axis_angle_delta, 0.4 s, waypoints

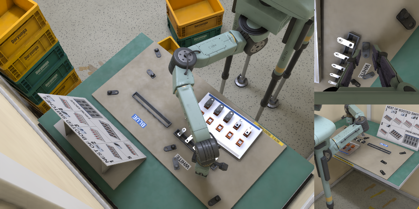R 772 195 47, 0 -1 -100, 93 36 0, 31. Base. Camera 1084 375 1376, -27 -35 -90, -68 73 -8

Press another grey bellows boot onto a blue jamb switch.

position: -0.1 0.1 -1.9; rotation: 0.47 -0.03 0.88 0.1
base: 0.0 0.0 0.0
